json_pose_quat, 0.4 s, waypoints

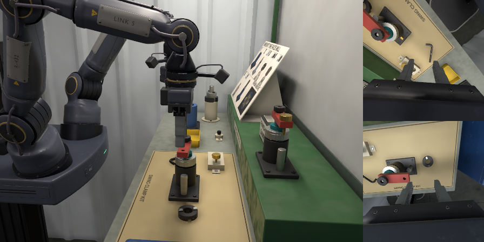R 488 -282 195, -1 0 -100, -1 -100 0, 48. L 453 -45 199, 0 1 -100, -64 77 1, 43. Base. Camera 541 -916 442, -8 95 -31, 100 8 0
{"right": {"position": [0.488, -0.282, 0.195], "rotation": [0.002, -1.000, 0.004, 0.004], "gripper": 0.048}, "left": {"position": [0.453, -0.045, 0.199], "rotation": [0.002, -0.342, 0.940, 0.004], "gripper": 0.043}, "base": [0.000, 0.000, 0.000]}

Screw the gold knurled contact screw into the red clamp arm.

{"right": {"position": [0.525, -0.190, 0.187], "rotation": [0.001, -0.995, -0.097, 0.002]}, "left": {"position": [0.436, 0.007, 0.202], "rotation": [0.000, -0.621, 0.784, 0.003]}}
